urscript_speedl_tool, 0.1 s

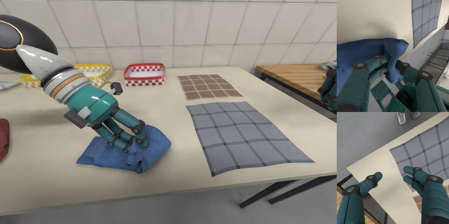R 354 122 175, 1 100 0, -94 1 33, 45, tips 0 -32 146, 12 30 147, -12 30 147. L -63 213 146, 62 77 -16, 74 -64 -22, 5, tips 0 11 144, 12 -12 145, -12 -12 145. Base. Head 0 40. Camera 1050, 0 64 77, 100 0 0

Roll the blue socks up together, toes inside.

speedl(in_tool([0.000, 0.000, 0.000, 0.00, 0.00, 0.00]), a=5) # right
rq_move(164) # right
set_thumb([0.000, 0.000, 0.000]) # right
set_index([0.000, 0.000, 0.000]) # right
set_middle([0.000, 0.000, 0.000]) # right
speedl(in_tool([0.008, -0.051, -0.014, -0.48, 0.24, -0.25]), a=5) # left
rq_move(255) # left
set_thumb([0.000, 0.000, 0.000]) # left
set_index([0.000, 0.000, 0.000]) # left
set_middle([0.000, 0.000, 0.000]) # left
set_base([0.000, 0.000, 0.00])
set_head([0.00, 0.00])
